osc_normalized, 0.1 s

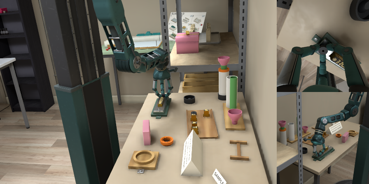R 21 411 44, 1 -1 -100, 58 -81 1, 19, tips 0 -18 152, 17 10 152, -14 8 151. Base. Camera 849 -805 647, -59 72 -36, 79 60 -10

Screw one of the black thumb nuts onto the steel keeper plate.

[-0.002, 0.002, 0.003, 0.003, 0.000, -0.148, 0.94, 0.000, -0.044, 0.026, 0.054, 0.032, 0.042, -0.052, 0.030, 0.039, 0.000, 0.000, 0.000]
